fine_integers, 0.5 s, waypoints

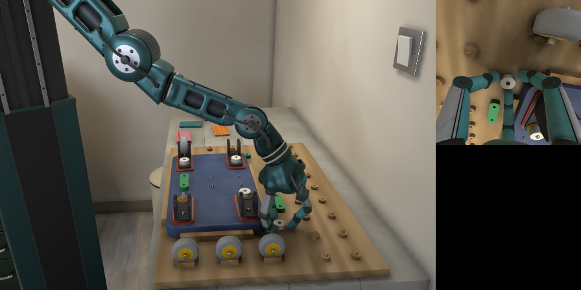R 431 379 834, 0 0 -100, -77 -64 0, 38, tips 0 -27 152, 24 14 153, -24 14 152. Base. Camera 922 -137 1323, -75 53 -40, 59 81 -1
43145,37901,83446,28387,-13365,-13,3794,0,-2716,15222,2355,1360,15256,-2378,1373,15236,0,0,0

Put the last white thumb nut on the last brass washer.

43174,37906,83488,28404,-13377,4,1384,0,-1461,15224,1206,724,15262,-1267,709,15241,-1,0,-2
